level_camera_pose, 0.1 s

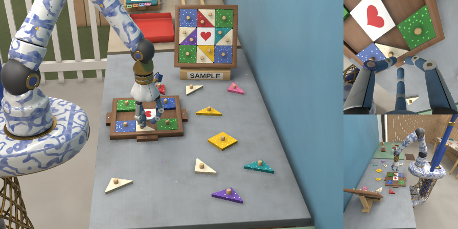R -106 928 1447, 0 100 1, 52 1 -85, 23, tips 0 -19 147, 17 10 146, -17 10 146. Base. Camera 991, -1 53 85, 100 2 0
R474732612500600501552501415023t500500500i500500500m500500500 B500500500

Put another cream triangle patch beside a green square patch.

R483732601500600501552501415023i500501500m500501500
